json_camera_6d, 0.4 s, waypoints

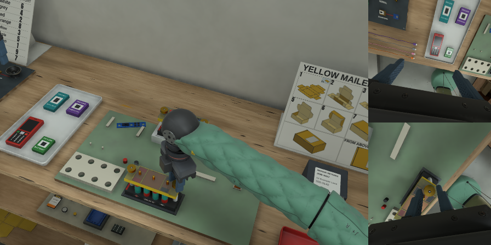R -22 162 950, -7 72 69, 46 63 -62, 30. L -555 -191 981, -7 72 69, 94 27 -19, 110. Camera 1689, 7 -72 -69
{"right": {"position": [-0.022, 0.162, 0.950], "rotation": [0.885, -0.275, 0.376, 0.461, 0.632, -0.623], "gripper": 0.030}, "left": {"position": [-0.555, -0.191, 0.981], "rotation": [0.326, -0.634, 0.701, 0.943, 0.274, -0.191], "gripper": 0.110}}

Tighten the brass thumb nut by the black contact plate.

{"right": {"position": [-0.022, 0.163, 0.950], "rotation": [0.982, -0.075, 0.175, 0.178, 0.683, -0.708], "gripper": 0.017}, "left": {"position": [-0.555, -0.192, 0.981], "rotation": [0.326, -0.634, 0.701, 0.943, 0.274, -0.190], "gripper": 0.110}}
